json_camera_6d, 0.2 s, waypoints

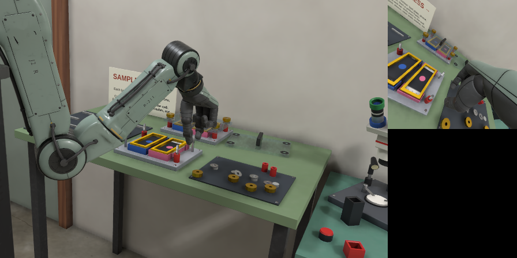R 1 19 1038, -7 94 32, 52 -24 82, 15, tips 19 32 149, 21 80 150, 8 52 89, -13 48 80. Camera 431, 8 -95 -31
{"arm": {"position": [0.001, 0.019, 1.038], "rotation": [-0.850, -0.225, 0.476, 0.522, -0.242, 0.818], "gripper": 0.015, "thumb": [0.019, 0.032, 0.149], "index": [0.021, 0.080, 0.150], "middle": [0.008, 0.052, 0.089], "ring": [-0.013, 0.048, 0.080]}}

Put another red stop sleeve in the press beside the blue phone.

{"arm": {"position": [0.051, 0.027, 1.040], "rotation": [-0.855, -0.222, 0.469, 0.515, -0.246, 0.821], "gripper": 0.015, "thumb": [0.020, 0.032, 0.149], "index": [0.020, 0.081, 0.150], "middle": [0.008, 0.052, 0.089], "ring": [-0.013, 0.048, 0.080]}}
